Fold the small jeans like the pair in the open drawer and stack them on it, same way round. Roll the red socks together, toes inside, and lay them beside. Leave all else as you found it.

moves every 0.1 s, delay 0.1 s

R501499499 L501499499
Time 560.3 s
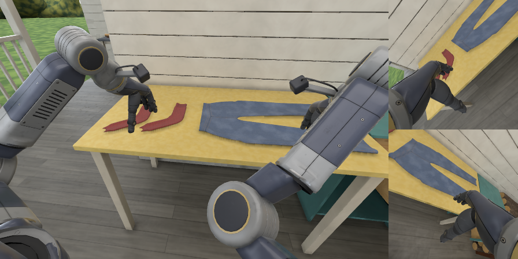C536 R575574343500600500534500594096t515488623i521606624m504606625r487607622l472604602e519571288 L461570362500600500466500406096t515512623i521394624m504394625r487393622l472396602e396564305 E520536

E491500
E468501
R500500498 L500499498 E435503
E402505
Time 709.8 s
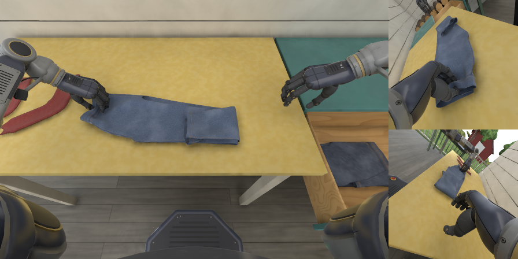C558 R576601336482598501402482504060t515509624i521584625m504584625r487584622l472587609e621574266 L413624349504600500400504500007t516460622i521440624m504437624r487437622l473436609e383581277 E500558

L502502499t504471483i499516494m500508497r500501500
L502502499t504471483i499516494r500501500l500501500
L502503499i499518493m501507497r500502500l500502500
L502503499t505471483m501508498r500502500
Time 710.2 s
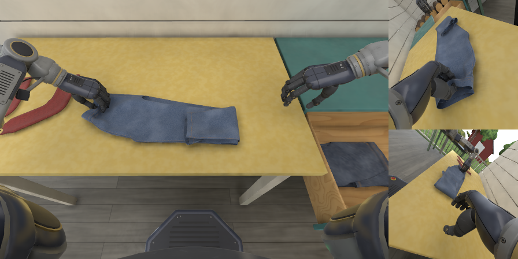C558 R576601336482598501402482504060t515509624i521584625m504584625r487584622l472587609e621574265 L414624349504600500400504500000t516455620i520440623m504440623r487440621l473438609e383581277 E500558

L503503499t505471482i500519492m501508497r500502500l500502500
L503503499t505470482i500520492m500508497r500502500l500502500
L503503499m500508497
hold
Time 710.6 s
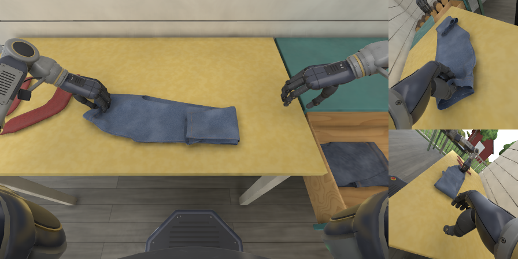C558 R576601336482598501402482504060t515509624i521584625m504584625r487584622l472587609e621574265 L415624349504600500400504500000t516455621i522440624m504441623r487442621l473440609e383581277 E500558

L501503499t504469481m501509497r500501500l500501500
L501503499i497521492
Lr500501500l500501500
Lr500501500
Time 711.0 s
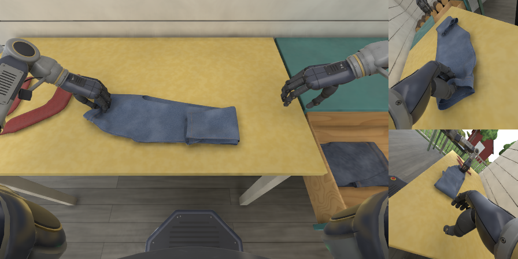C558 R576601336482598501402482504060t515509624i521584625m504584625r487584622l472587609e621574265 L415624349504600500400504500000t516454621i521440624m505442624r487443621l473441609e383581277 E500558

Lt507468480i503522491m500509496r500501500l500501500
Lr500501500
Ll500501500
Lr500501500
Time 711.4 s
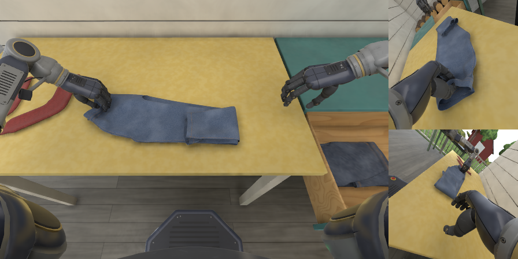C558 R576601336482598501402482504060t515509624i521584625m504584625r487584622l472587609e621574265 L415624349504600500400504500000t515455621i519441625m504442624r487444622l473442609e383581277 E500558

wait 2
L500498499
L501496498
L502493499r500501500
L502488499t506468480
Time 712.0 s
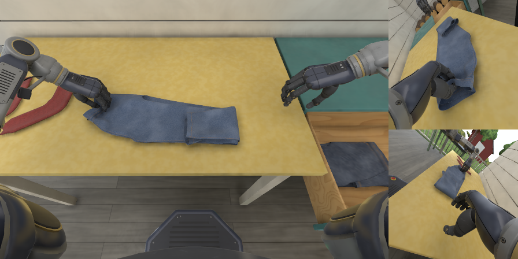C558 R576601336482598501402482504060t515509624i521584625m504584625r487584622l472587609e621574265 L416623348504600500400504500000t515454621i520441625m504442624r487444622l473443609e383581277 E500558

L502484499500501500500
L502484499i500523490
L503485499t506468480m500510496l500501500
L503485499i501523490
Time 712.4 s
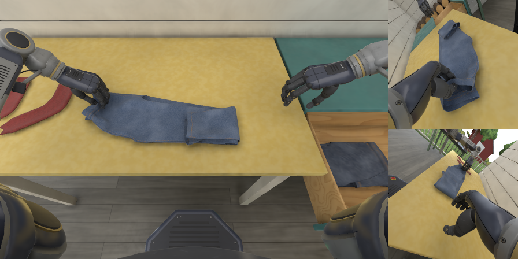C558 R576601336482598501402482504060t515509624i521584625m504584625r487584622l472587609e621574265 L417617348504600500400504501000t513454621i517440625m504442624r487445622l473443609e383578278 E500558

L502487499
L501491499500500501500t507467480r500501500
L501496499i498524490
Lm501510496l500501500
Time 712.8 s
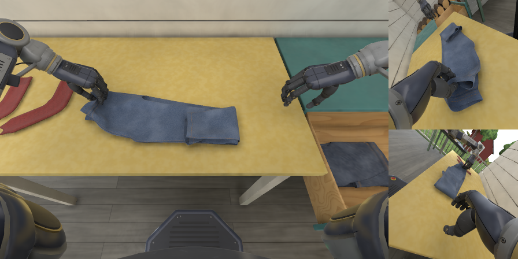C558 R576601336482598501402482504060t515509624i521584625m504584625r487584622l472587609e621574265 L417612348503600500400503501000t517453621i523440625m503442624r487445622l473444609e382576278 E500558

Lt504468479r500501500
Lr500502500
L500499499t504468479m502511495l500501500
L500500499e499496500
L498507499
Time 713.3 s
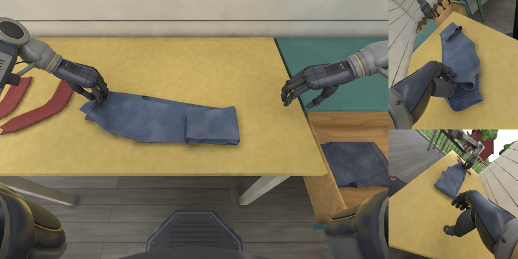C558 R576601336482598501402482504060t515509624i521584625m504584625r487584622l472587609e621574265 L418612348503600500400503501000t517452621i526441625m503443625r487446622l473445609e382577278 E500558

L496515500
L496517500500500499500
L496515500
L496511499
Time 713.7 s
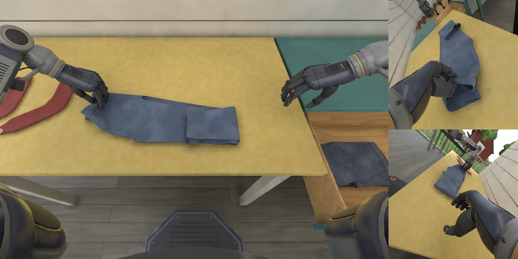C558 R576601336482598501402482504060t515509624i521584625m504584625r487584622l472587609e621574265 L416617349503600499400503501000t518452621i527441625m505443625r487447622l473445609e383578278 E500558

L497507499t503468480
L497503499501500499500t501477487i493519492m500508496r500499500l500499500
L497501499501500498500t499497498i494509497m500502499r500496500l500495500
L496499499500500498500t498511502i497501499m499499500r500494499l500493500
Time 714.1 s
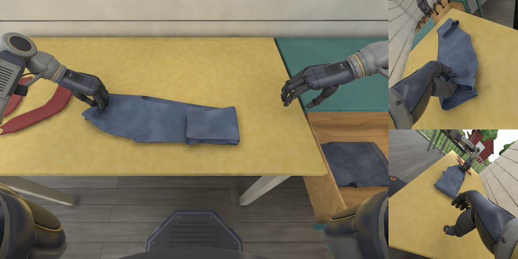C558 R576601336482598501402482504060t515509624i521584625m504584625r487584622l472587609e621574265 L415621349505600500400505501000t517452621i524440626m504443625r487446622l473445609e383580277 E500558

L497499499500500498500t499515503i498499499m500497500r500494499l500493500
L498499500t499515503i498498500m500496501r500495500l500495500
L498500499500500498500t500512502i498496501m500496501r500495500l500496500
L497499499t500505500i500496500m500496500r500496500l500496500
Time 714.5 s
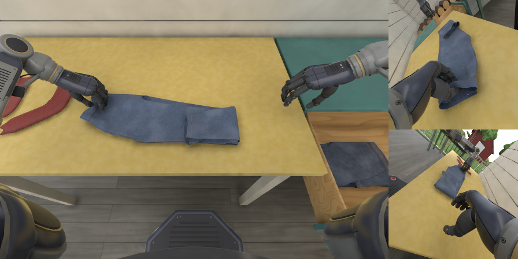C558 R576601336482598501402482504060t515509624i521584625m504584625r487584622l472587609e621574265 L414621349507600500400507501012t515467624i521440625m504440625r487440621l473437609e383580277 E500558

L497499499500500498500r500496500
L497499499500500498500t500501500i501496500m500497500r500496500l500496500
L496500499500500498500t500502500i500496500m500496500r500496500l500496500
L495500499500500497500t500503500i500496500m500496500r500496500l500496500
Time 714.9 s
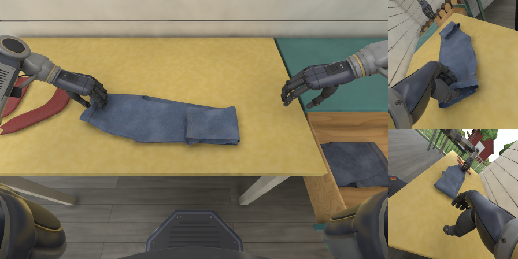C558 R576601336482598501402482504060t515509624i521584625m504584625r487584622l472587609e621574265 L413621349510599500401510501021t515472624i521436625m504435625r487434621l473433609e383581278 E500558

L493499499500500496500t500503500i500497500m500497500l500497500
L491498499500500496500t500504500i500496500m500496500r500496500l500496500
L490498498500500496500t500504500
L490498498500500496500t500505500i500495500m500495500r500496500l500496500
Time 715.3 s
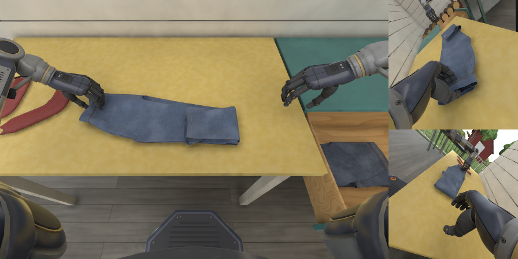C558 R576601336482598501402482504060t515509624i521584625m504584625r487584622l472587609e621574265 L410621349516599500401516501030t515475624i521431625m504431625r487430621l473428609e384581278 E500558

L490497497500500495500i500497500m500497500
L491497496500500495500t500505500i500495500m500495500r500495500l500495500
L493498495500500496500i500497500m500497500e498496499
L496498494t500503500i500497500m500497500r500497500l500497500e497497497
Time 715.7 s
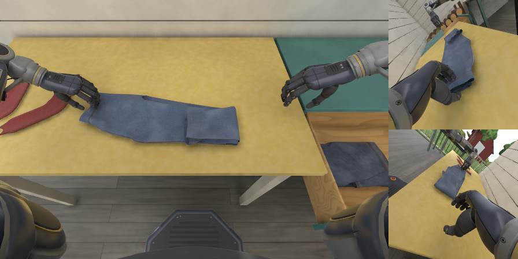C558 R576601336482598501402482504060t515509624i521584625m504584625r487584622l472587609e621574265 L406620348523597500403523501040t515481624i521426625m504426625r487425621l473424609e384581278 E500558

L497498493t500503500i500497500m500497500r500497500l500497500
L498498492i500498500m500498500l500498500
L498499491
L499499493
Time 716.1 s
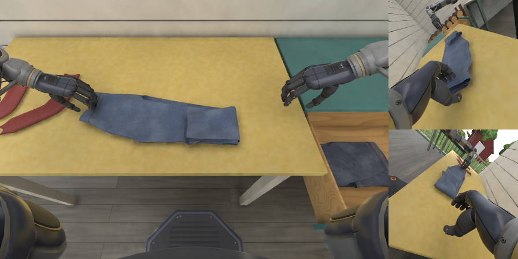C558 R576601336482598501402482504060t515509624i521584625m504584625r487584622l472587609e621574265 L404619345524597500403524501047t514484624i521422625m504422625r487421621l473419609e382581276 E500558

hold
hold
hold
L503500499500500501500
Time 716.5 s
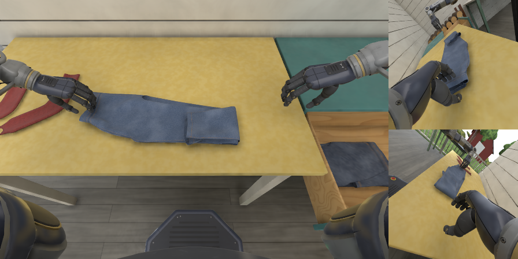C558 R576601336482598501402482504060t515509624i521584625m504584625r487584622l472587609e621574265 L404619344524597500403524501048t514485624i521422625m504422625r487421621l473419609e382581274 E500558

L505500497500500502500
L507501496500499503500
L509502497500499504500
L509504497500500503500
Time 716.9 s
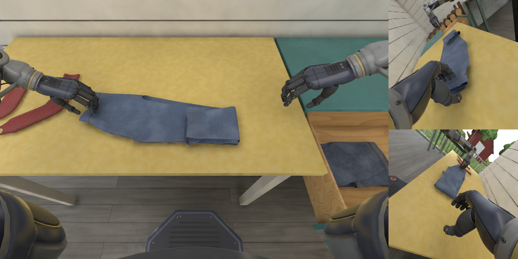C558 R576601336482598501402482504060t515509624i521584625m504584625r487584622l472587609e621574265 L406620343521598500402521500048t514485624i521422625m504422625r487421621l473419609e382582273 E500558

L507505498500500502500
L505505499500500502500
L503505499
hold
